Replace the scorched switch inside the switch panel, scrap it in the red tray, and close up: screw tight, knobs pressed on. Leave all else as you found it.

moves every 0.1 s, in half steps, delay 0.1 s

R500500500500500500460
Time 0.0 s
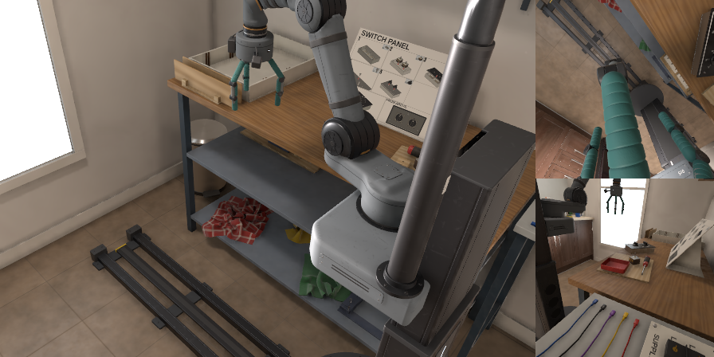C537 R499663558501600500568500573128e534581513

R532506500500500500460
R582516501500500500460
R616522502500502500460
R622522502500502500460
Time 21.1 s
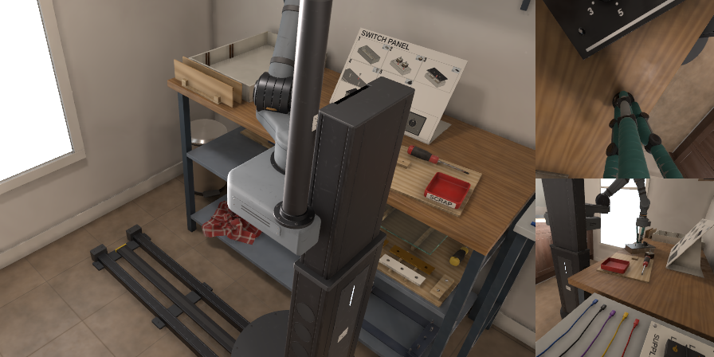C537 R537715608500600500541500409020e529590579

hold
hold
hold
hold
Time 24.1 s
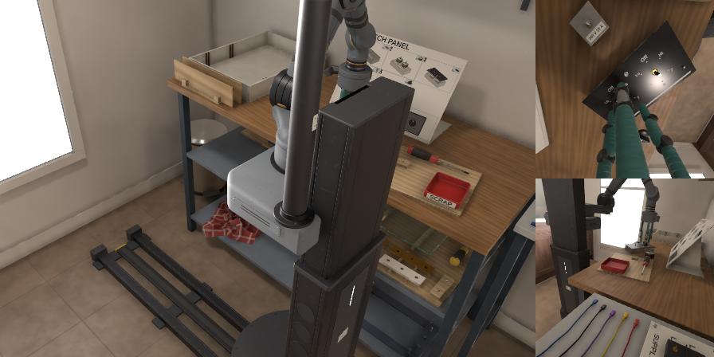C537 R577702600500600500516500401052e553585568

hold
R500498500500500500460
R502500501500500500460
R502500501500500500460
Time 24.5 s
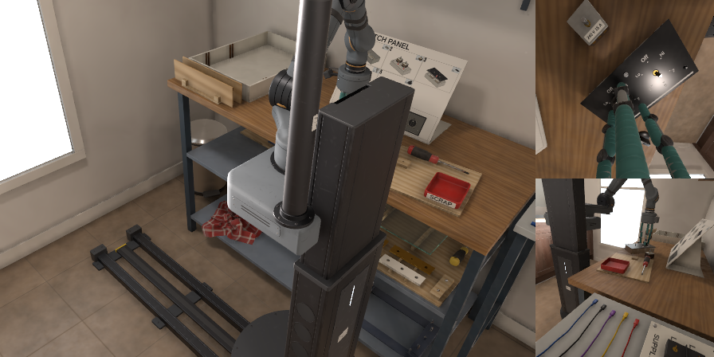C537 R576703600500600500517500401051e553586568

R500500500500500500460
R500500500500500500463
hold
hold
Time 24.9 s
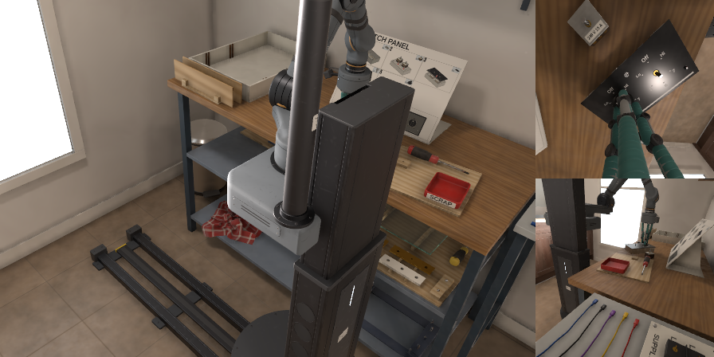C537 R577703600500600500517500401021e553586569

hold
hold
hold
R500442500
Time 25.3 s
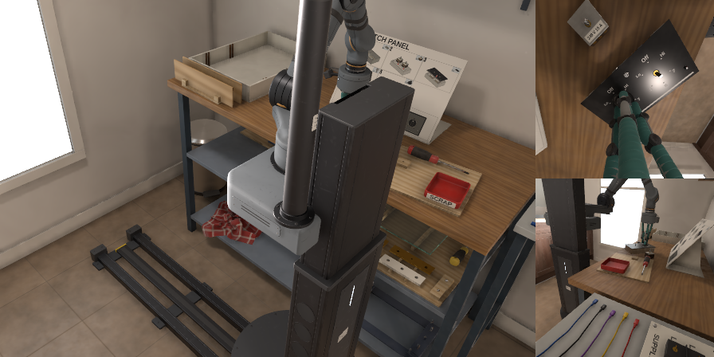C537 R577703600500600500517500401020e553586569

R500392500
R499418497
R498474499
hold
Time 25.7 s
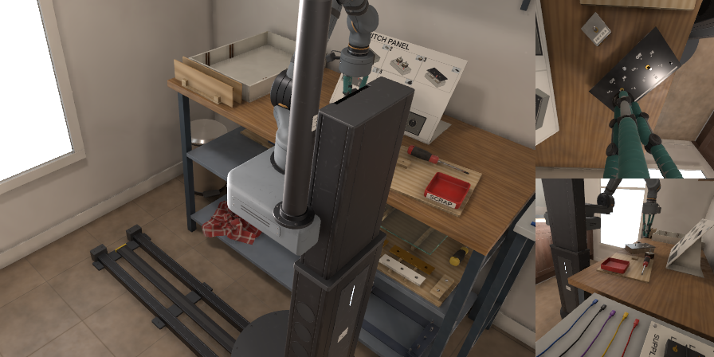C537 R577688599500600501516501401020e548580562

hold
R459502526500494500500
R417504552502486501500
R399508565501484498500
